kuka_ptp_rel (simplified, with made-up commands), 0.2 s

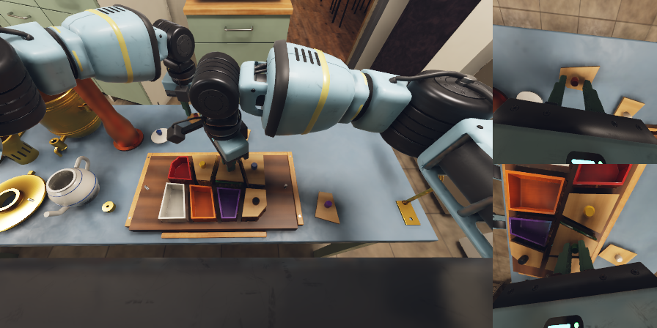R joints 116 7 -86 95 83 -94 -33, 451 43 814, -1 0 -100, 86 51 -1, 14. L joints 127 16 -114 56 107 -74 29, 663 162 776, 0 0 -100, -13 -99 0, 32. Torso joints 314. Base. Head 0 58. Camera 211 0 1199, 52 0 -85, 0 -100 0

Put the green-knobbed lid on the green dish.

R: PTP_REL {A1 -0.36, A2 0.02, A3 -0.25, A4 -0.13, A5 -0.39, A6 0.29, A7 -0.14}
R: GRIP(0.3)
L: PTP_REL {A1 -0.69, A2 -0.08, A3 -0.01, A4 -0.18, A5 -0.37, A6 0.50, A7 0.01}
